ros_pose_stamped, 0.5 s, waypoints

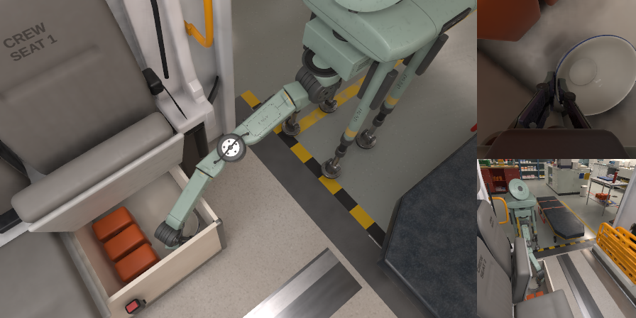R 888 34 132, -5 -10 -99, -64 -76 11, 6. Camera 869 438 1524, -26 -36 -90, -80 60 -1
pose: {position: {x: 0.8879, y: 0.0335, z: 0.1323}, orientation: {x: 0.937, y: -0.345, z: -0.008, w: 0.055}}
gripper: {position: 0.0057}

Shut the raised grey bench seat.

pose: {position: {x: 0.8878, y: 0.0349, z: 0.1293}, orientation: {x: 0.938, y: -0.345, z: -0.010, w: 0.045}}
gripper: {position: 0.0280}
